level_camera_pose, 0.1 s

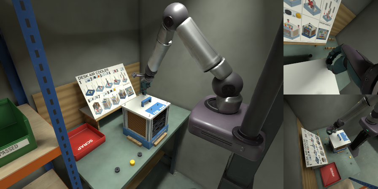R 20 484 978, 0 100 0, -21 0 98, 18, tips 11 30 124, 24 62 125, 5 63 125, -10 40 59, -21 40 54. Base. Camera 735, 0 46 89, 100 -1 0
R505621494500600500479500598018t500500500i500500500m500500500r500500500l500500500 B500500500

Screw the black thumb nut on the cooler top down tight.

R505621494500600500533500594003t509533486i498485495m500486494r500501499l500501499
